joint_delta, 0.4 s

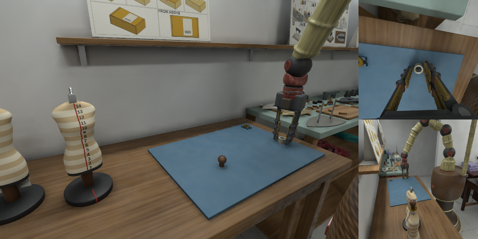R joints 32 16 41 95 0 27 -127, 457 -267 36, 0 0 -100, -100 -8 0, 35. Torso joints 180. Camera 148 473 355, 76 -55 -34, -58 -81 1

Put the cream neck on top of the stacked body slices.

R500501500499500499500484
